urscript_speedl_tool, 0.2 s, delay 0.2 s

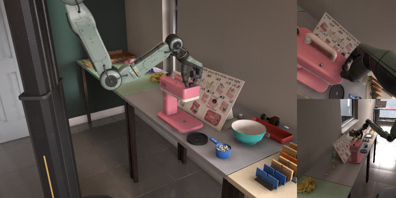R 208 478 1345, 0 100 -2, 86 0 52, 15, tips 20 32 149, 21 80 150, 8 53 81, -13 50 72. Base. Camera 1549, -1 39 92, 100 3 0

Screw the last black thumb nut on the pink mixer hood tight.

speedl(in_tool([-0.003, 0.001, 0.001, -0.01, -0.02, -1.54]), a=5)
rq_move(223)
set_thumb([-0.001, 0.011, 0.000])
set_index([0.000, -0.011, 0.000])
set_middle([0.000, -0.007, 0.018])
set_ring([0.000, -0.002, 0.013])
set_base([0.000, 0.000, 0.00])
